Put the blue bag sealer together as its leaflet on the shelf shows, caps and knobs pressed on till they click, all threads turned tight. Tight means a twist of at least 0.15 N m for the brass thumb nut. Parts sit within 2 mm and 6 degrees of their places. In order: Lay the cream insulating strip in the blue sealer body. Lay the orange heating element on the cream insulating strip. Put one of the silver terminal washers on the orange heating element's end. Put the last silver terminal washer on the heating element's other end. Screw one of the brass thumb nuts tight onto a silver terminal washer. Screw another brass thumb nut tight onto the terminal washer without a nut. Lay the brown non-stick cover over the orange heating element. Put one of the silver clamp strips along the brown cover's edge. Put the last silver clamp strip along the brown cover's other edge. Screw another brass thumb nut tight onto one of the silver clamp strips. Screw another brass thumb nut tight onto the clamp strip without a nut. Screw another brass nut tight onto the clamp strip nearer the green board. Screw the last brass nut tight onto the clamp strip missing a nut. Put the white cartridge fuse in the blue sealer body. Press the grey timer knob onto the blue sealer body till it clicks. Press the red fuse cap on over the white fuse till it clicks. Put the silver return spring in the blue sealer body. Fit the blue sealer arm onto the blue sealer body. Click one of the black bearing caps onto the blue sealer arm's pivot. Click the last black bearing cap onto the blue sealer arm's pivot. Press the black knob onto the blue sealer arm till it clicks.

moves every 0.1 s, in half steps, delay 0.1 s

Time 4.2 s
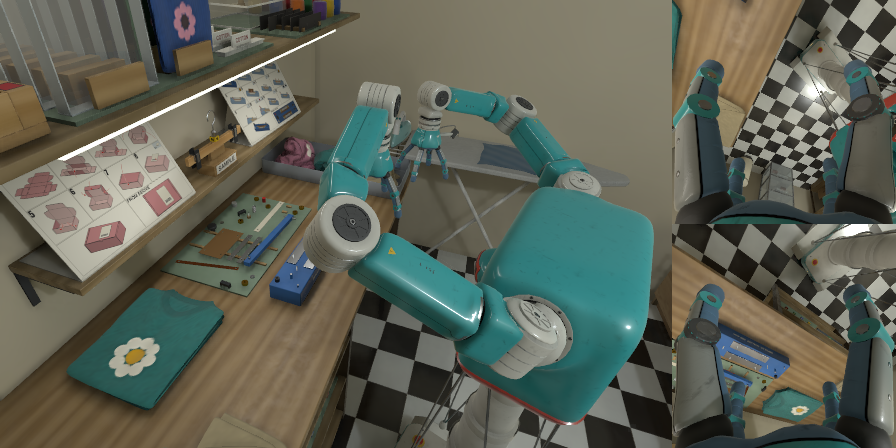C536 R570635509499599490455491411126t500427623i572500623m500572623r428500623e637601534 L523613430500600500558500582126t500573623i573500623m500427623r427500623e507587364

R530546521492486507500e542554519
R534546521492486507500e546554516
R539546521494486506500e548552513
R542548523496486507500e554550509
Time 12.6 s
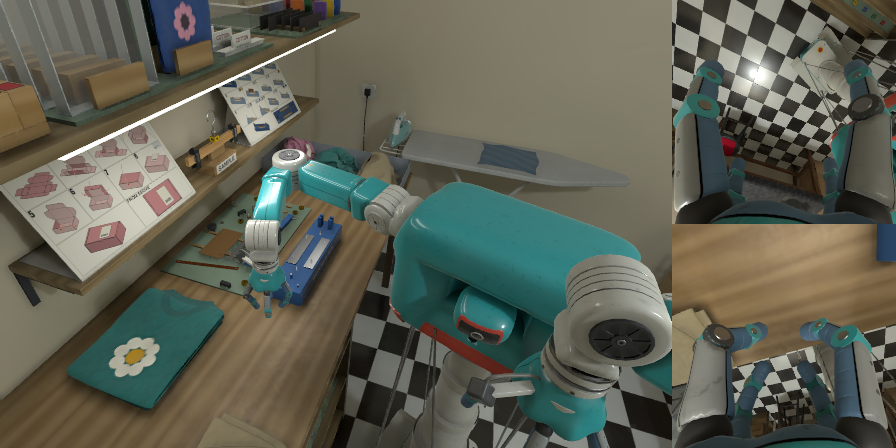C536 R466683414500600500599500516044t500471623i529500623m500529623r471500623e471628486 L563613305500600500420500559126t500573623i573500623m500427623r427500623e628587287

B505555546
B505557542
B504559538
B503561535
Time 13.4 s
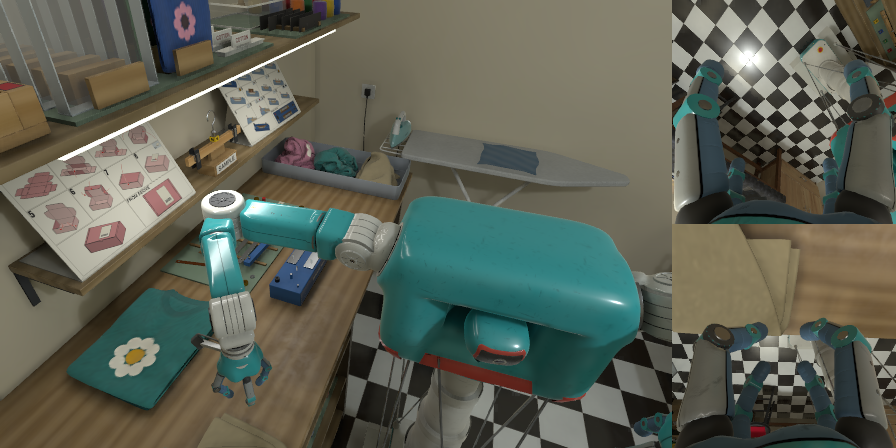C536 R463683363500600500588500548044t500471623i529500623m500529623r471500623e443628430 L590613292500600500404500529126t500573623i573500623m500427623r427500623e659587298

B502568510
B502569509
B502569517
B503569529
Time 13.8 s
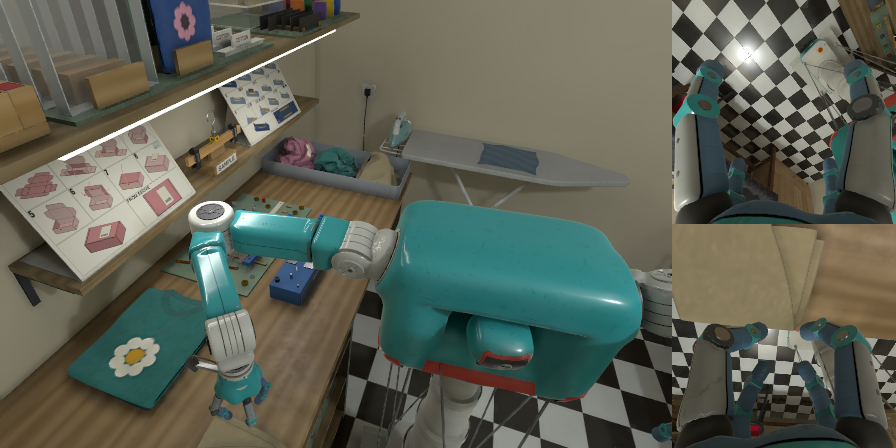C536 R464684353500600500585500553044t500471623i529500623m500529623r471500623e441628423 L596614290500600500403500523126t500573623i573500623m500427623r427500623e663587300

B505569535
B507568512
L499502493 B506567483
B501567479
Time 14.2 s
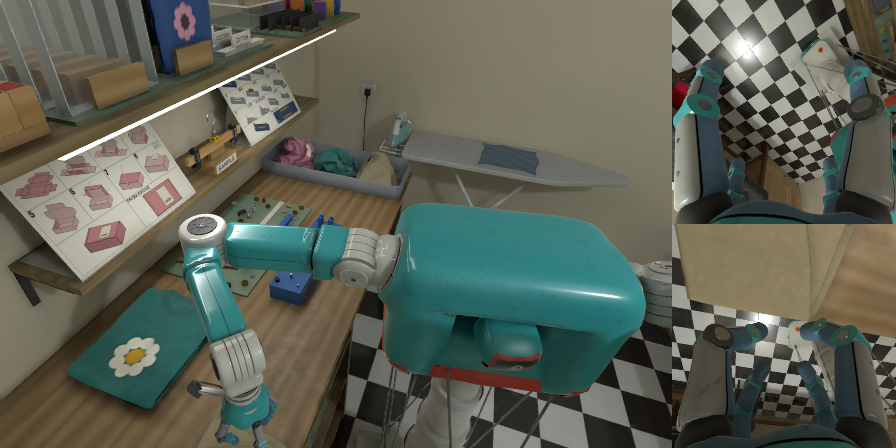C536 R470683341499600500579500561044t500471623i529500623m500529623r471500623e439628408 L607614290500600500401500514126t500573623i573500623m500427623r427500623e672587307

R498496517 B491563512
R507492504 B484561526
B479560525
B473560523
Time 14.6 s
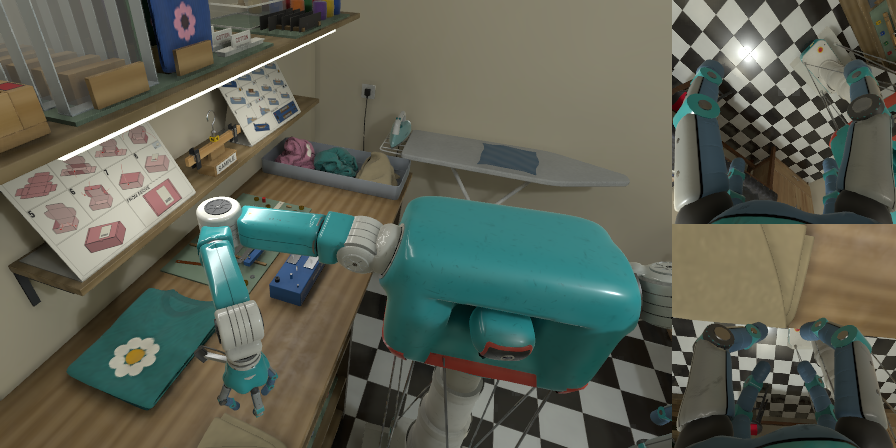C536 R468683358500600500584500554044t500471623i529500623m500529623r471500623e443628426 L600613296500600500402500522126t500573623i573500623m500427623r427500623e666587305

B467559521
B461558519
B456557518
B451556517
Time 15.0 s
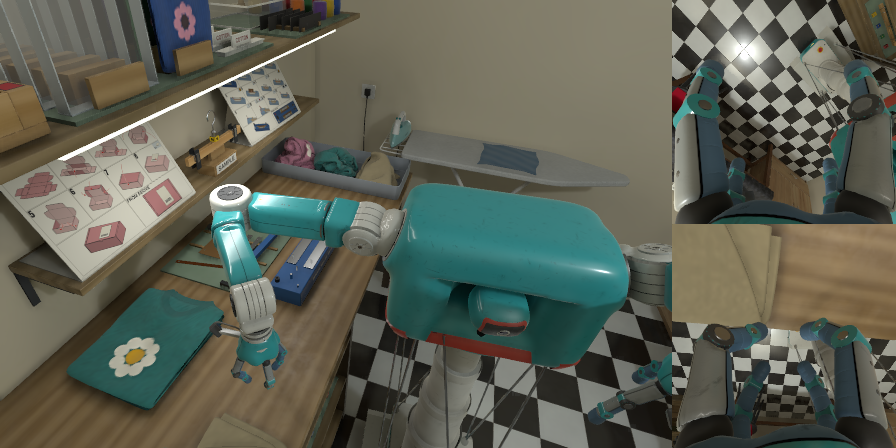C536 R471683374500600500584500554044t500471623i529500623m500529623r471500623e447628443 L602613311500600500403500523126t500573623i573500623m500427623r427500623e670587321

B446555516
B443554516
B439552516
B436551515
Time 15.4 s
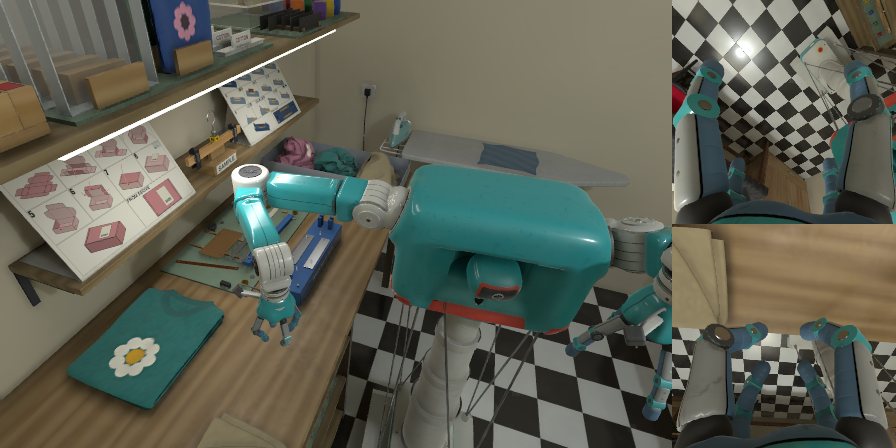C536 R476683397500600500585500553044t500471623i529500623m500529623r471500623e454628470 L606613332500600500403500524126t500573623i573500623m500427623r427500623e674587344

B434549514
R500498504 B433548514
B432547514
B432545514
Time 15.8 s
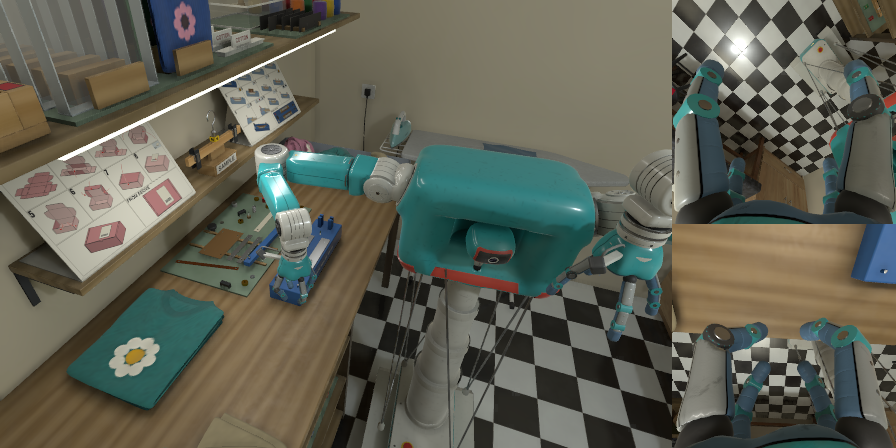C536 R484683433500600500586500551044t500471623i529500623m500529623r471500623e462628503 L613613365500600500404500526126t500573623i573500623m500427623r427500623e680587372

B433544513
B434542513
B436541514
B438539515
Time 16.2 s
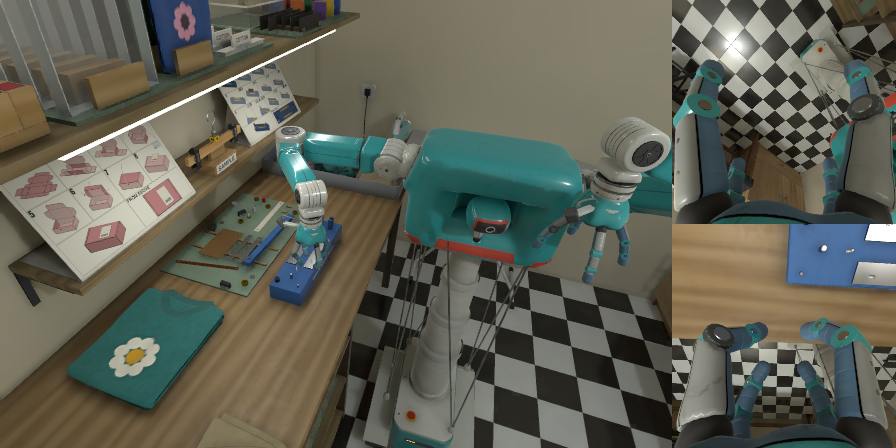C536 R492683466500600500587500548044t500471623i529500623m500529623r471500623e472628537 L619613395500600500404500529126t500573623i573500623m500427623r427500623e687587401

L499498502 B441538515
B445537515
B448536515
B453535516
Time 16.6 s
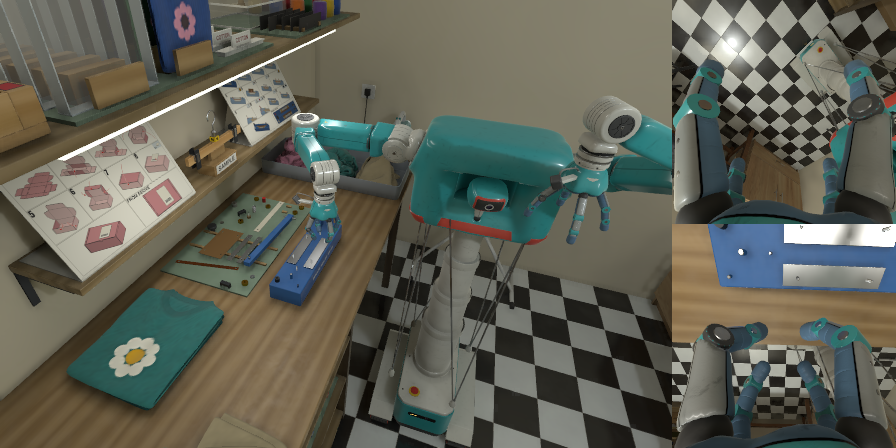C536 R499683495500600500588500547044t500471623i529500623m500529623r471500623e481628565 L625613422500600500405500531126t500573623i573500623m500427623r427500623e693587425

B459534517
B464533517
R498498499 B469532518
B475532519
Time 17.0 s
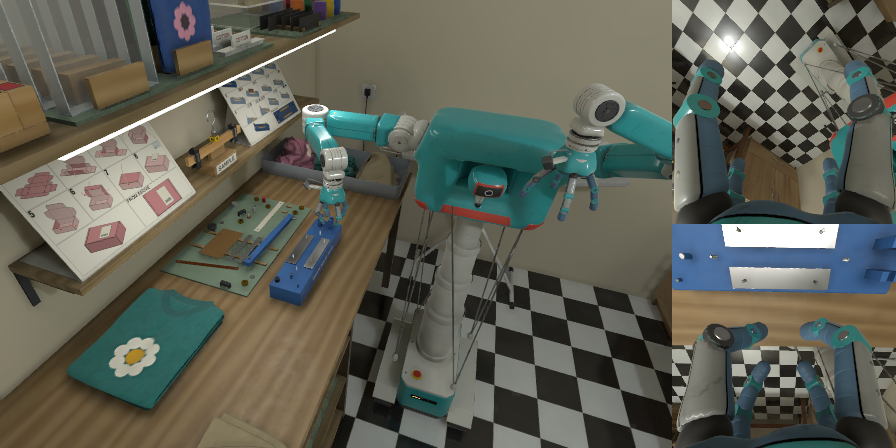C536 R505683515500600500589500545044t500471623i529500623m500529623r471500623e488628586 L630613440500600500405500532126t500573623i573500623m500427623r427500623e697587443

B482531519
B489531520
hold
hold
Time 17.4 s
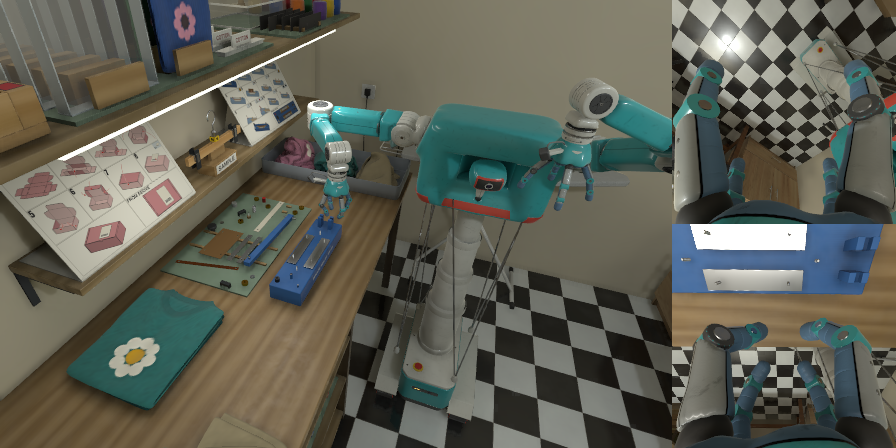C536 R508683524500600500589500545044t500471623i529500623m500529623r471500623e491628595 L632613448500600500405500533126t500573623i573500623m500427623r427500623e700587450

hold
hold
hold
hold
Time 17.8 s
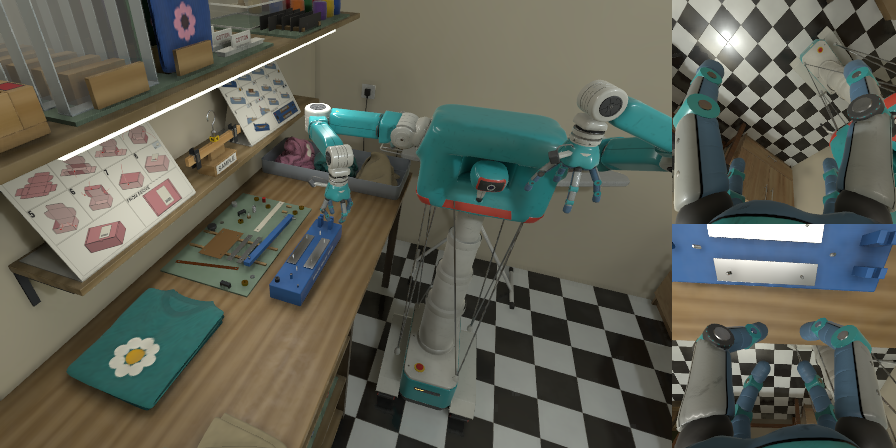C536 R509684518500600500587500548044t500471623i529500623m500529623r471500623e489628589 L636614447500600500404500529126t500573623i573500623m500427623r427500623e703587453

L501498498
hold
hold
hold
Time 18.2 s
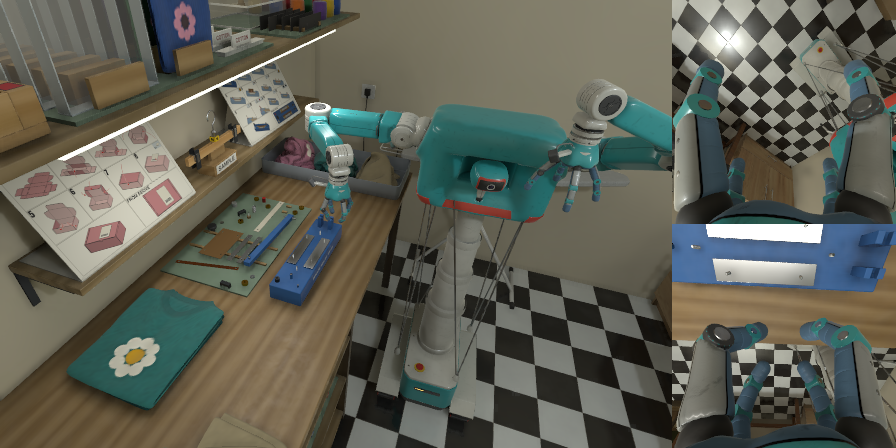C536 R509683519500600500587500548044t500471623i529500623m500529623r471500623e489628589 L636613448500600500404500529126t500573623i573500623m500427623r427500623e703587453

R486504517 B500500500
R467512534
R451520555
R437524568500502500500
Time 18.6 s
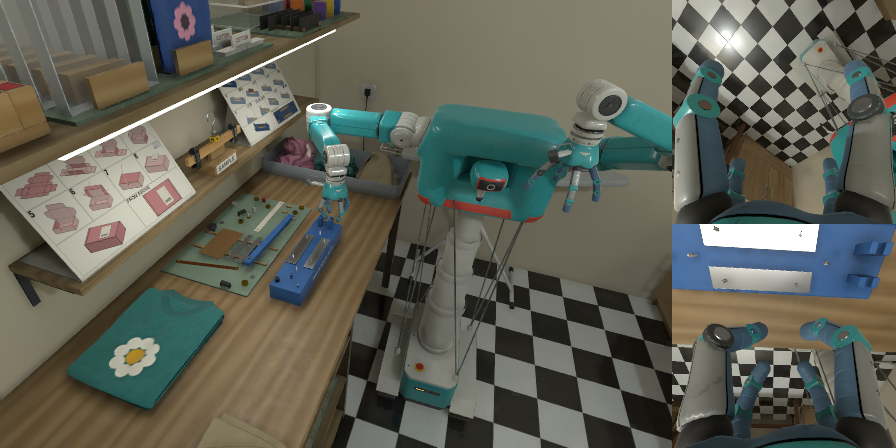C536 R505685522500600500587500549044t500471623i529500623m500529623r471500623e491631594 L636614448500600500404500529126t500573623i573500623m500427623r427500623e704587454

R430526573
R429528575501502503500
R431528576
R432528574
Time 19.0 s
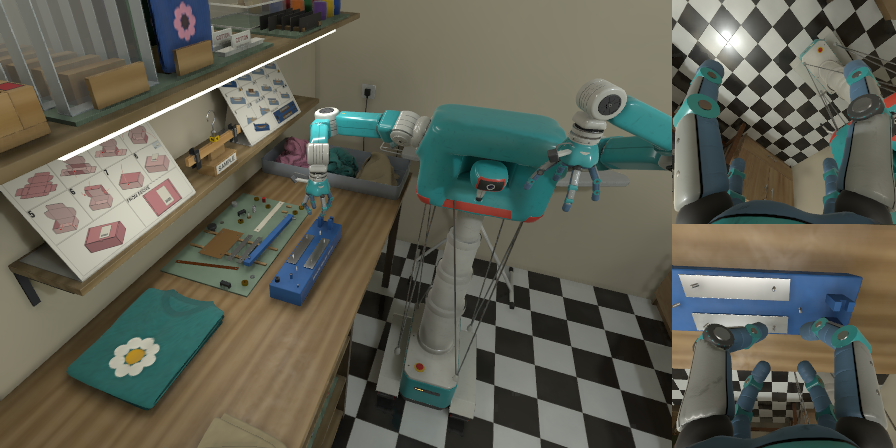C536 R491691537500600500588500548044t500471623i529500623m500529623r471500623e499639610 L636613448500600500404500529126t500573623i573500623m500427623r427500623e703587453

R432528574502500501500
R432528574
R433528572
R433530572502502501500
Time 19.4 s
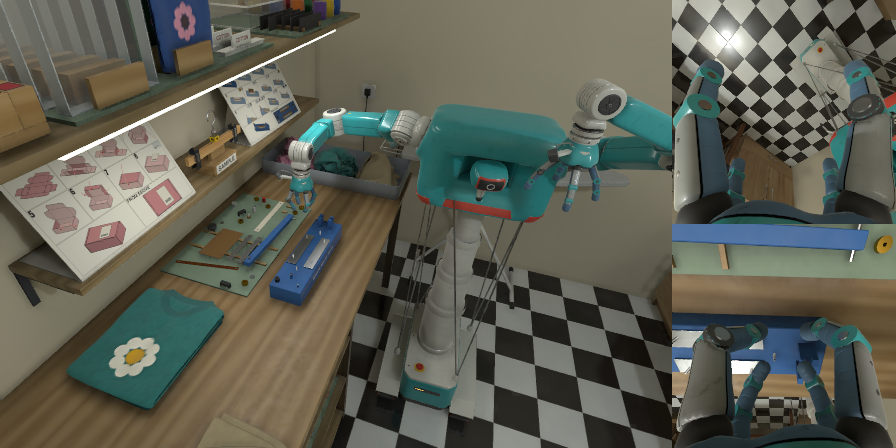C536 R475698553500600500588500547044t500471623i529500623m500529623r471500623e506642619 L636613448500600500404500529126t500573623i573500623m500427623r427500623e703587453

R434534571
R434540569
R437546568
R440550567
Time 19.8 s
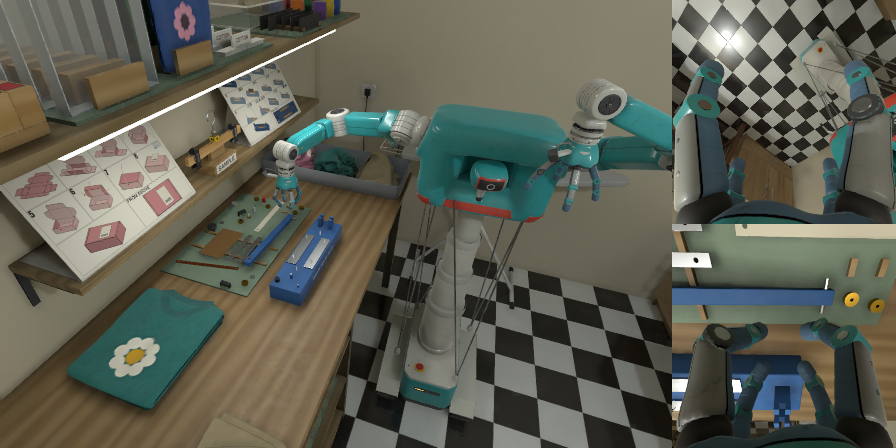C536 R460706569500600500589499546044t500471623i529500623m500529623r471500623e509644622 L636613448500600500404500529126t500573623i573500623m500427623r427500623e703587453

R439550565499502502500
R443546562501502503500
R452530554505500512500
R461514542509500521500
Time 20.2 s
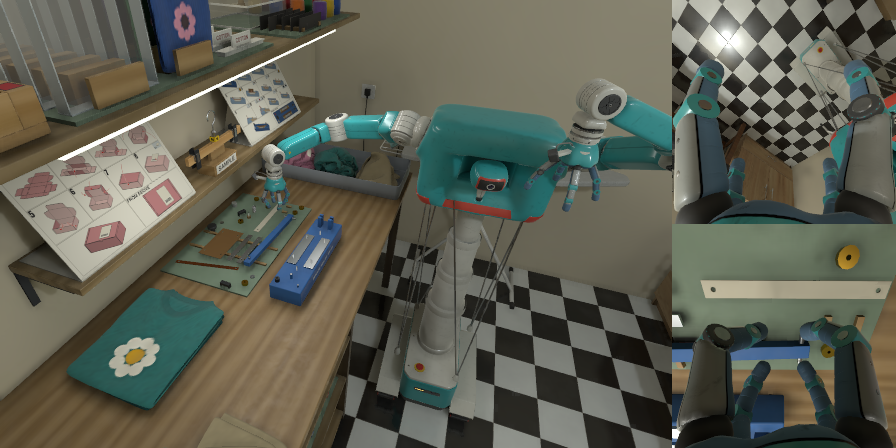C536 R447717583500600500589500546044t500471623i529500623m500529623r471500623e508648619 L636613448500600500404500529126t500573623i573500623m500427623r427500623e703587453

R474504531507500520500
R484498521504500514500
R492496510
R496498503501500503500
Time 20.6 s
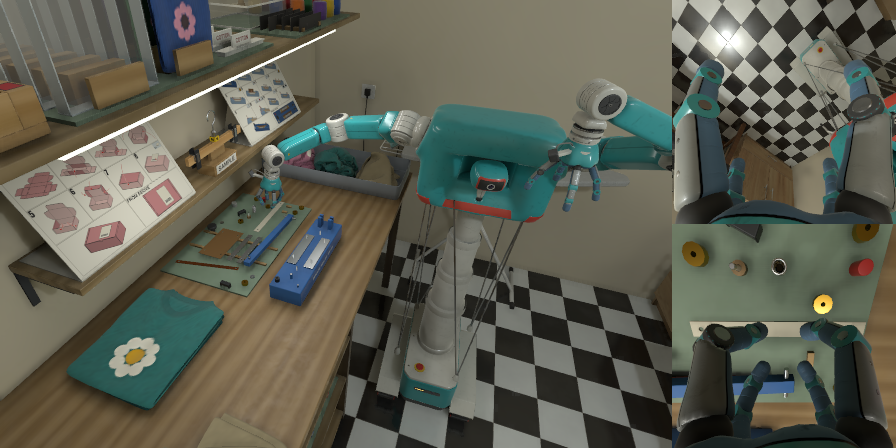C536 R440719590487599504588510546044t500471623i529500623m500529623r471500623e509648621 L636613448500600500404500529126t500573623i573500623m500427623r427500623e703587453

R500498500
hold
R502500501
R501514494498500492500
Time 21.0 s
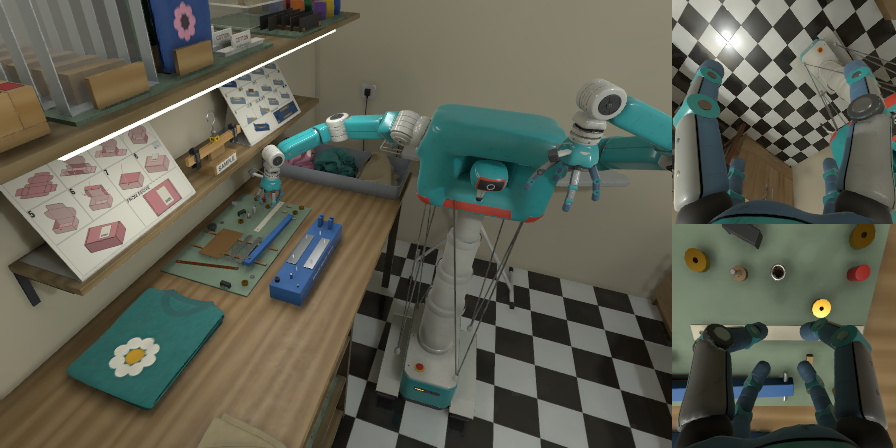C536 R440719590486599505588510546044t500471623i529500623m500529623r471500623e509648621 L636613448500600500404500529126t500573623i573500623m500427623r427500623e703587453

R502530488495500484500
R500540488495500481500
R500544496495500481500
R501538498495500488500
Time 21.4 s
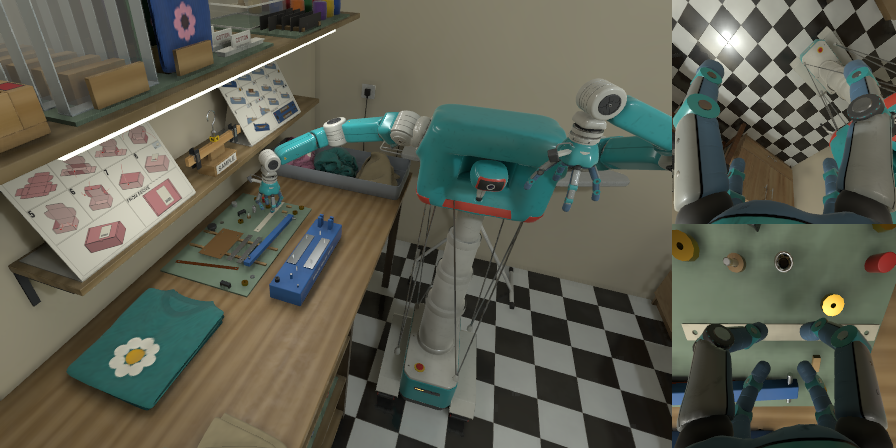C536 R440724588494600503589504546044t500471623i529500623m500529623r471500623e507652615 L636613448500600500404500529126t500573623i573500623m500427623r427500623e703587453

R502526501
R502512501500500500500
hold
hold
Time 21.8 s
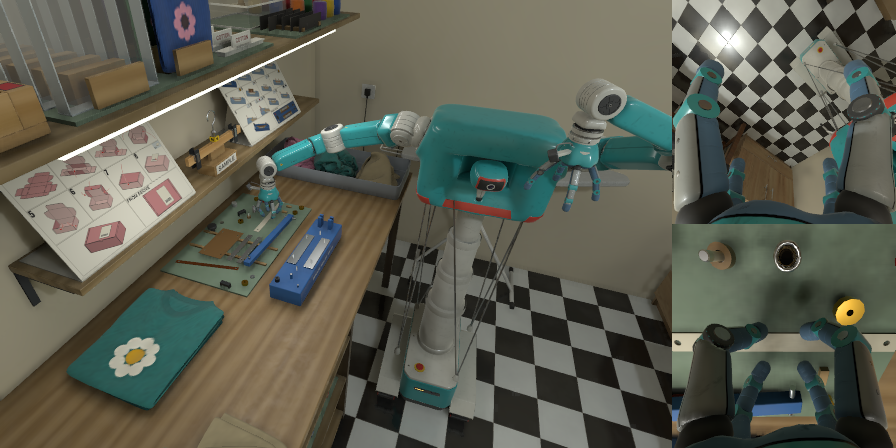C536 R440732588501600500589499546044t500471623i529500623m500529623r471500623e505656611 L636613448500600500404500529126t500573623i573500623m500427623r427500623e703587453

hold
R499500502
R499502502
R497504501
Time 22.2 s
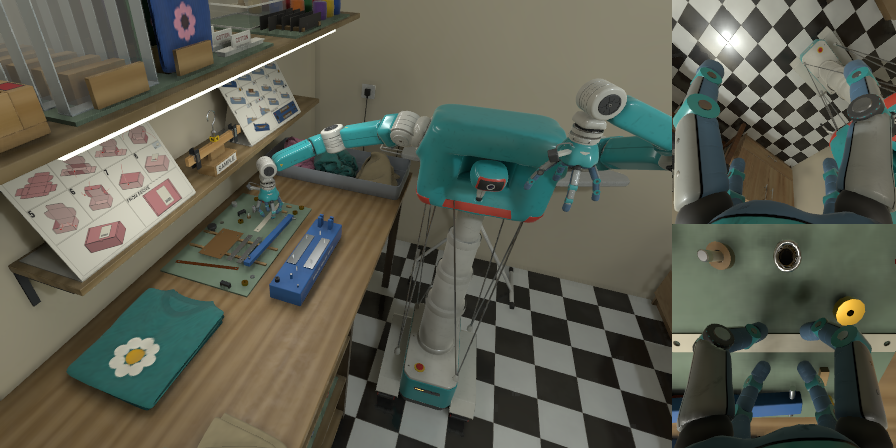C536 R440732588501600500589499546044t500471623i529500623m500529623r471500623e505656611 L636613448500600500404500529126t500573623i573500623m500427623r427500623e703587453

R497506501
R500506500
R502504501
R502498501
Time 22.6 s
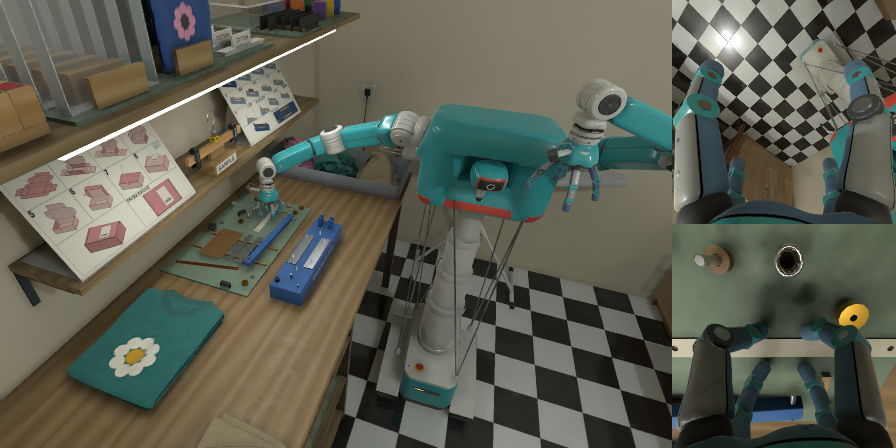C536 R439733588501600500589499546044t500471623i529500623m500529623r471500623e505657610 L636613448500600500404500529126t500573623i573500623m500427623r427500623e703587453

hold
R499498502
hold
hold
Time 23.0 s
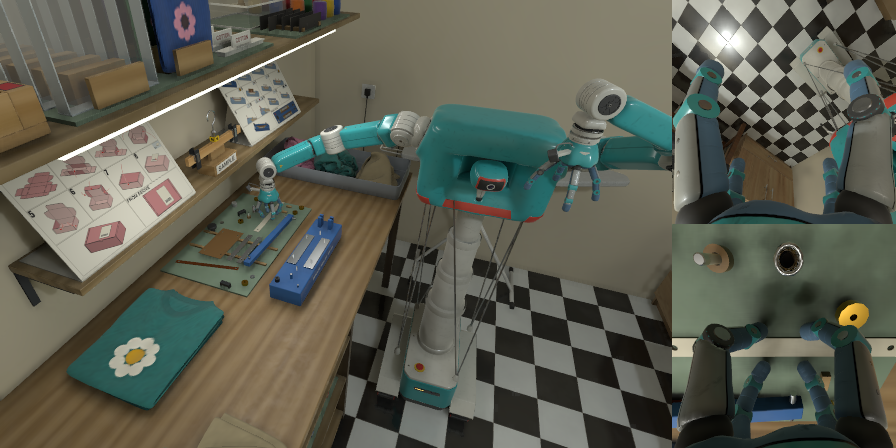C536 R440733588501600500589499546044t500471623i529500623m500529623r471500623e505657610 L636613448500600500404500529126t500573623i573500623m500427623r427500623e703587453

hold
Rt500505500i495500500m500495500r504500500
hold
Rt500505500r505500500
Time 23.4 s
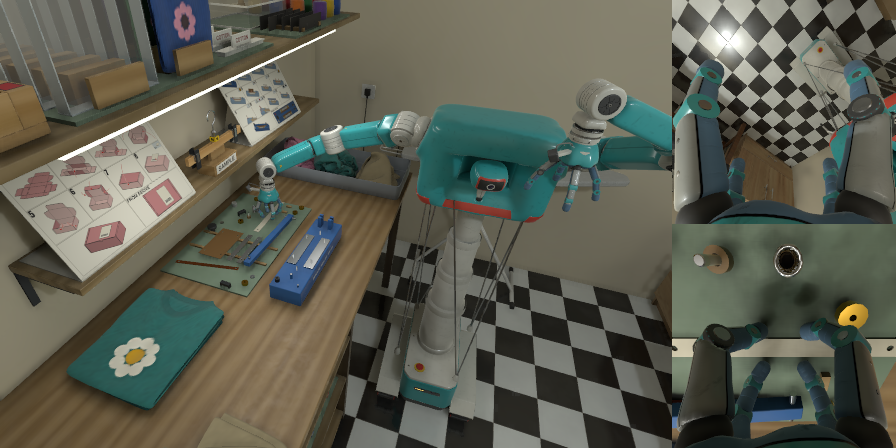C536 R439733588501600500589499546043t500472623i528500623m500528623r471500623e505657610 L636613448500600500404500529126t500573623i573500623m500427623r427500623e703587453

Rt500505500i495500500m500495500r505500500
Rt500505500i495500500m500495500r505500500
Rt500505500i495500500m500495500r505500500
Rt500505500i495500500m500495500r505500500
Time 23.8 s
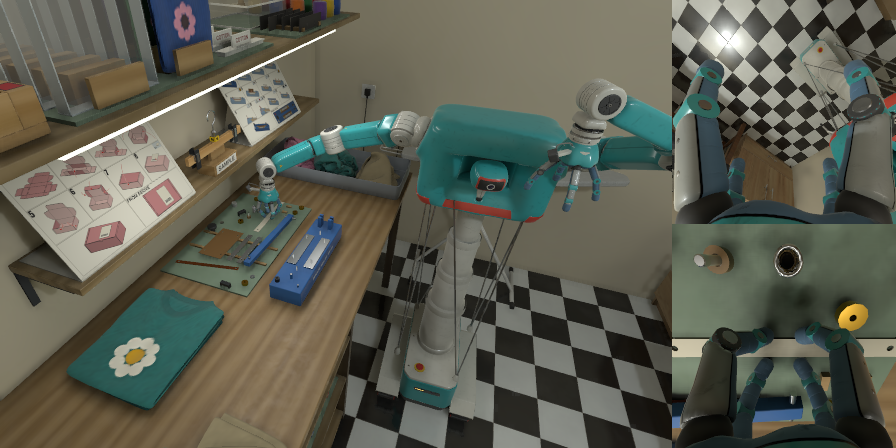C536 R439733588501600500589499546030t500478623i522500623m500522623r476500623e505657610 L636613448500600500404500529126t500573623i573500623m500427623r427500623e703587453

Rt500505500i495500500m500497500r505500500
Rt500506500i499500500m500500499r505500500
Rt500502499i498500499m500497499r502500499
Rt500505497i492500496m500491496r508500496
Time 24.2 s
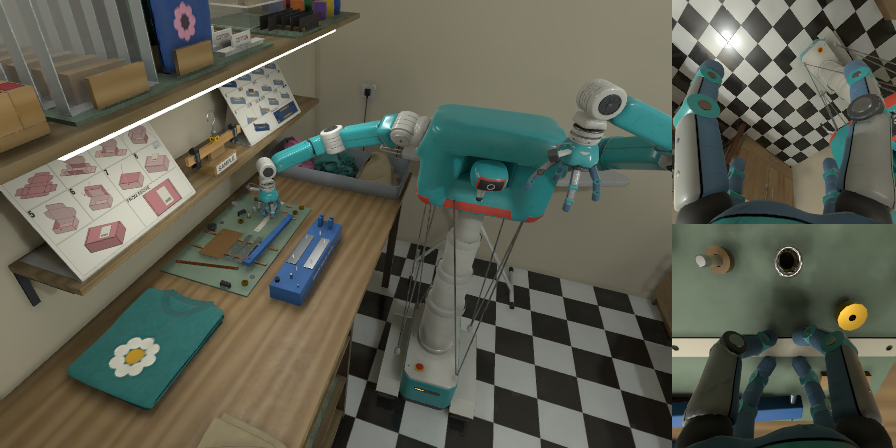C536 R439733588501600500589499546025t500482624i520500624m500521624r480500624e505657610 L636613448500600500404500529126t500573623i573500623m500427623r427500623e703587453

Rt500510495i485500493m500485494r514500493
Rt500513494i481500491m500480491r518500491
hold
hold
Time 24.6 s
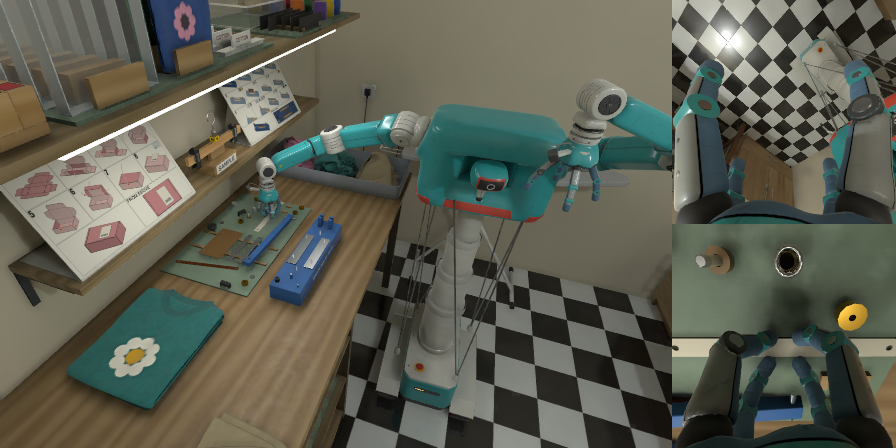C536 R439733588501600500589499546025t500482624i520500624m500521624r480500624e505657610 L636613448500600500404500529126t500573623i573500623m500427623r427500623e703587453

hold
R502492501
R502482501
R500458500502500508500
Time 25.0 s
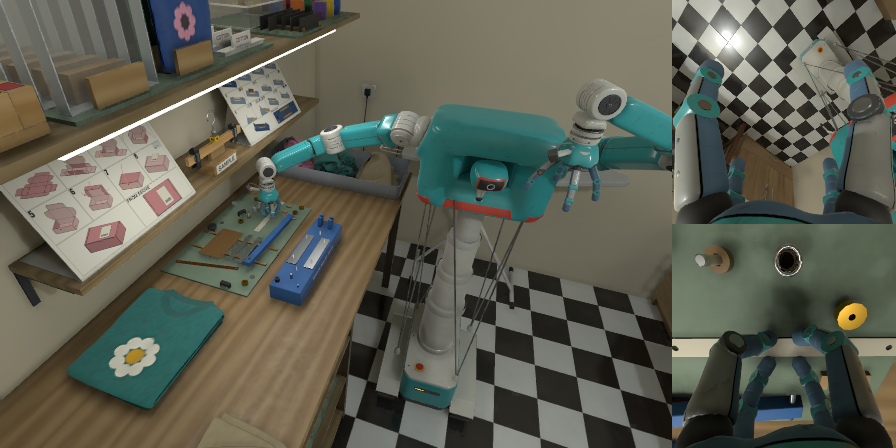C536 R440733588501600501589499546025t500482624i520500624m500521624r480500624e505656610 L636613448500600500404500529126t500573623i573500623m500427623r427500623e703587453

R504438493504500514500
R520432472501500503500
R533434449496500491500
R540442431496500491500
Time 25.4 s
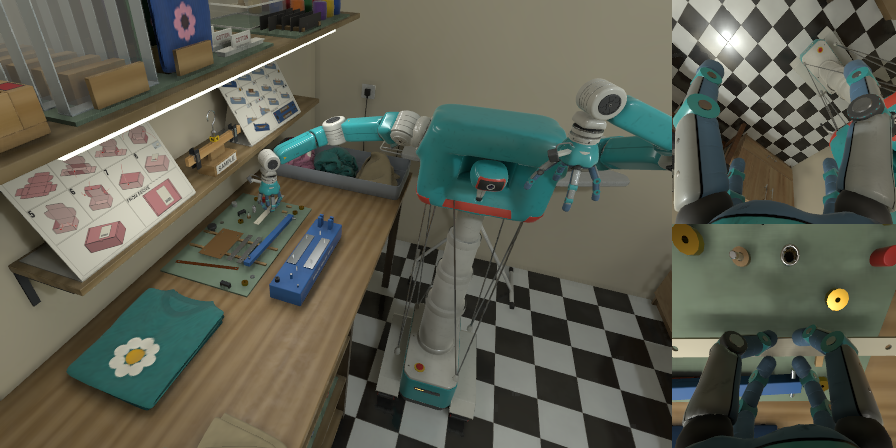C536 R442721585496600502589502546025t500482624i520500624m500521624r479500624e506649616 L636613448500600500404500529126t500573623i573500623m500427623r427500623e703587453

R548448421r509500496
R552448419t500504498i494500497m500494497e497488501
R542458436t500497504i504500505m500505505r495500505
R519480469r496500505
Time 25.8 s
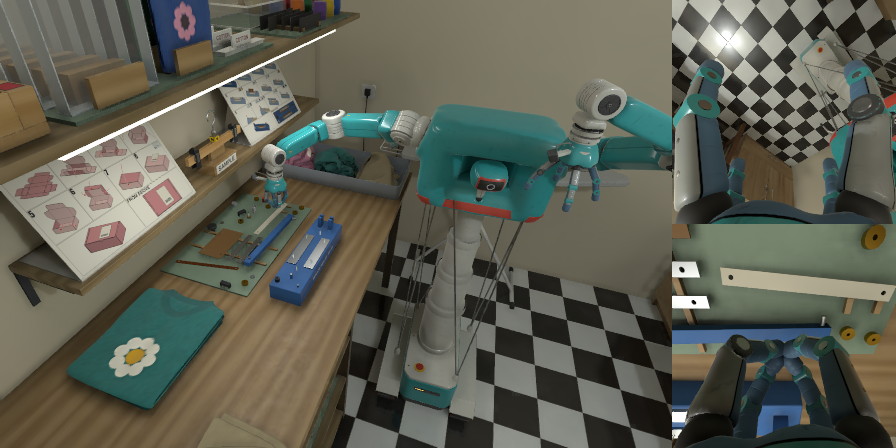C536 R452710569500600501589500546001t500492619i507500618m500507618r493500618e505644617 L636613448500600500404500529126t500573623i573500623m500427623r427500623e703587453

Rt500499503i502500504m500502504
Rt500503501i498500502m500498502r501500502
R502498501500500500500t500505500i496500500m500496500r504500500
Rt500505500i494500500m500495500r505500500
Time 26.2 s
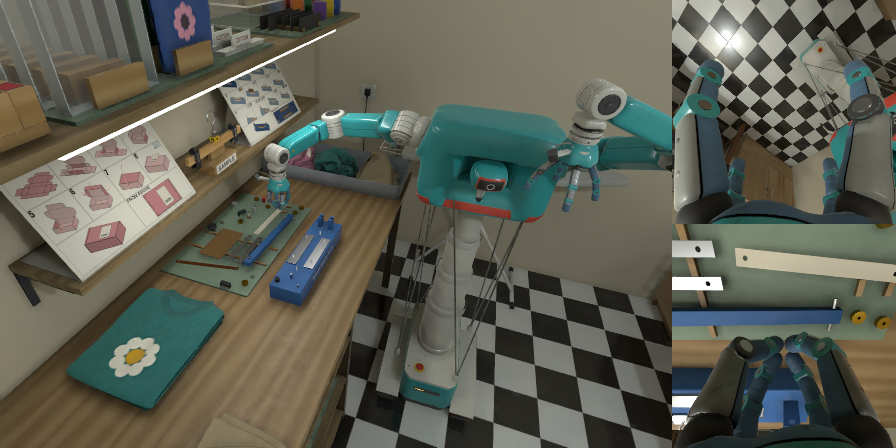C536 R454707565500600501589499546007t500491623i510500623m500511623r489500623e505644617 L636613448500600500404500529126t500573623i573500623m500427623r427500623e703587453

R497500505t500493500i506500500m500505500r495500500
R488508518500502500500t500484499i515500499m500515499r486500499
R478518536500506500500t500479500i520500499m500520500r480500500
R467526551500508500500t500484500m500517500r484500500
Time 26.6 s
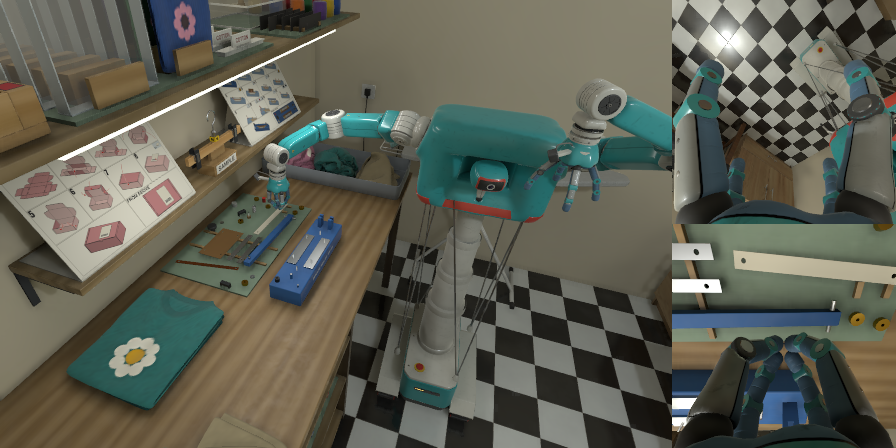C536 R453708567500600501589499545012t500487623i513500624m500512623r487500623e505644617 L636613448500600500404500529126t500573623i573500623m500427623r427500623e703587453

R463532559500508500500
R465530556498506499500
R470524545500506500500i502500500
R480516532501504503500
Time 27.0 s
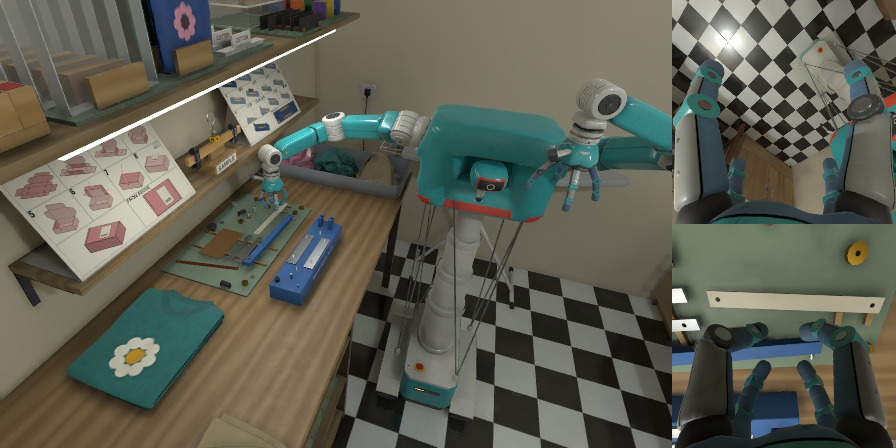C536 R446715578501600500592499540044t500471624i528500623m500529623r472500623e505646617 L636613448500600500404500529126t500573623i573500623m500427623r427500623e703587453

R489508519501502503500
R495502509501502503500
hold
hold
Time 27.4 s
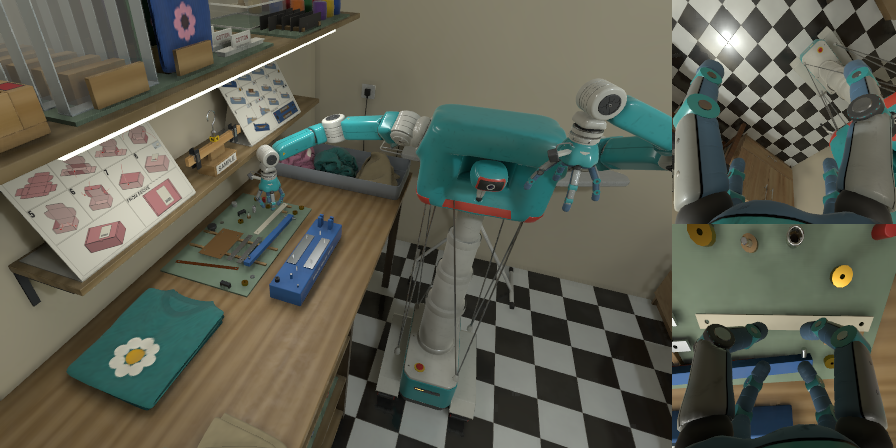C536 R443718583500600501593500538045t500471623i529500623m500529623r471500623e505648616 L636613448500600500404500529126t500573623i573500623m500427623r427500623e703587453

R500516500498500499500
R502536501499500497500
R502546501
R500546500500498500500
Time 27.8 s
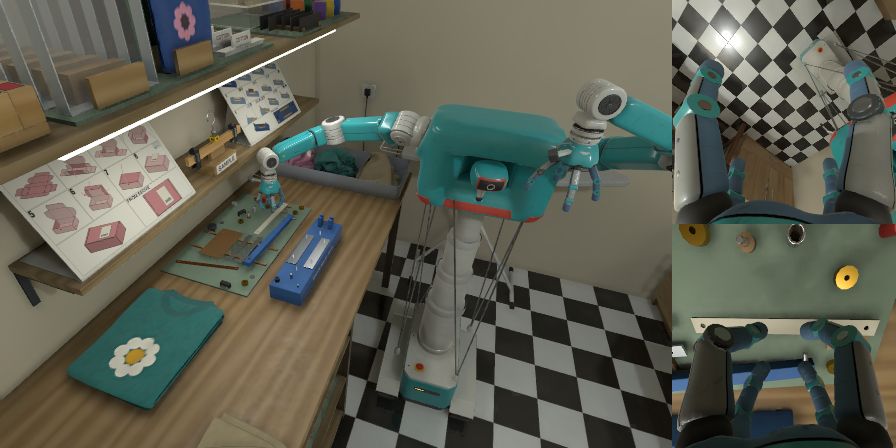C536 R443722583500600500593499537045t500471623i529500623m500529623r471500623e505650615 L636613448500600500404500529126t500573623i573500623m500427623r427500623e703587453

R500538500
R502524501
R502510501
hold
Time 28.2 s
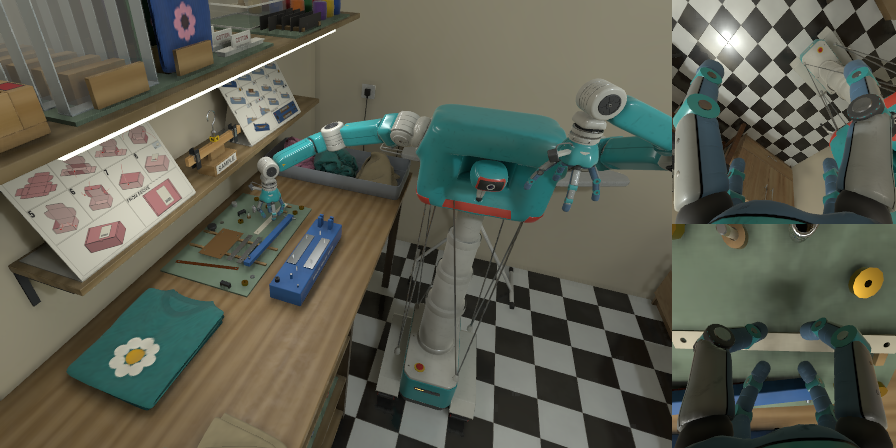C536 R442730583501600500592499538045t500471623i529500623m500529623r471500623e505654612 L636613448500600500404500529126t500573623i573500623m500427623r427500623e703587453

hold
R500478500i501500500r499500500
R500460500
R500446500e501478514
